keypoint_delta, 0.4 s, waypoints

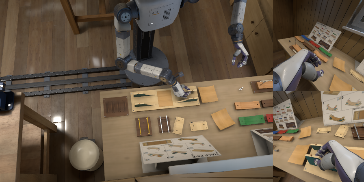R 369 1459 547, 75 62 23, 14 20 -97, 4, tips 15 37 124, 20 56 126, 4 56 125, -13 54 122, -27 53 109. L 662 1326 681, -35 62 -70, -89 0 45, 18, tips 15 -30 124, 21 -64 125, 4 -63 125, -12 -64 121, -27 -66 109. Base. Camera 1528, 1 94 35, 100 -1 0

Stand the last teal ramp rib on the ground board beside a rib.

R499501512502506477501499485t499518493i500488495m500496498r501498499l500500500 L500500500504500498496500502t500500500i500500500m500499500r500500500l500501501 B500500500
